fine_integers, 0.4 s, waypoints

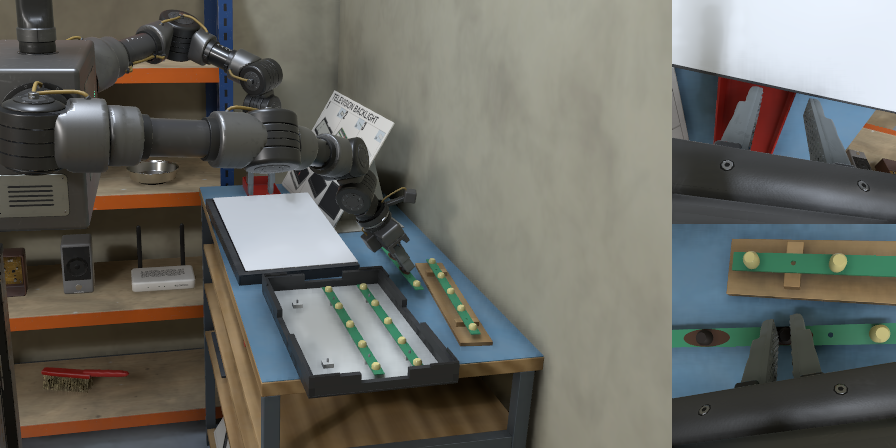R 746 27 856, 56 12 -82, 21 -98 0, 13. L 493 479 888, -1 7 -100, -99 -10 0, 40. Camera 263 -1584 1519, 19 93 -33, 98 -19 3
74635,2717,85563,-29206,-3153,-9219,1312,49266,47934,88811,-22999,20738,762,3956

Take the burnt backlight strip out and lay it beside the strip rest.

74695,2620,83502,-29229,-3152,-9205,3312,49260,47911,88827,-23000,20738,765,3956
